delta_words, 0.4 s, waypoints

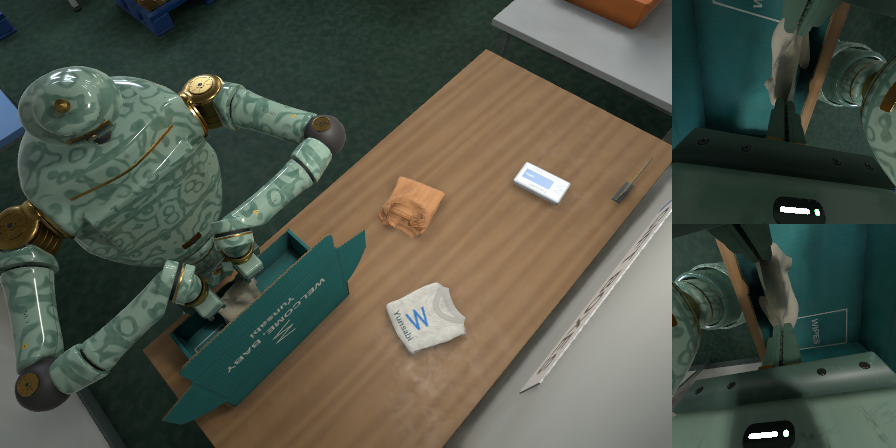R -370 974 334, 5 99 12, 71 5 -70, 2. L -307 973 405, -14 99 -3, -69 -7 72, 2. Base. Camera 1128, -8 87 48, 100 9 0

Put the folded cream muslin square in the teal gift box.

R left 12 down 31 away 12 tipaway 4 ccw 1 tipleft 4 close 2 L left 11 down 31 away 12 tipaway 4 tipleft 4 close 2 B500500500
